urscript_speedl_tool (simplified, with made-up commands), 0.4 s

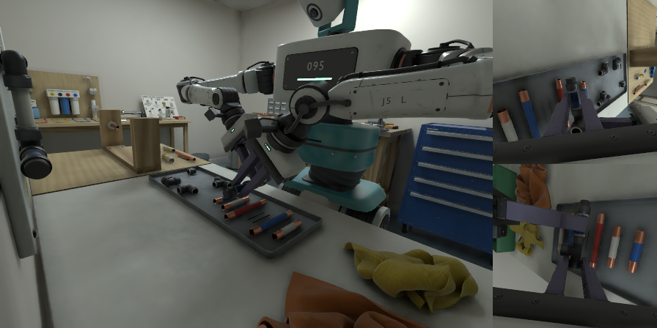R 48 199 560, 42 77 -49, -53 64 56, 25. L -3 197 502, -42 77 48, -53 -64 55, 22. Base. Camera 282, 1 27 96, 100 -5 0

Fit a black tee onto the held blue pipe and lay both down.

right: speedl(in_tool([0.000, 0.000, 0.000, 0.00, 0.00, 0.00]), a=5)
right: rq_move(255)
left: speedl(in_tool([-0.002, -0.005, -0.019, 0.00, 0.00, 0.00]), a=5)
left: rq_move(196)
set_base([0.000, 0.000, 0.000])
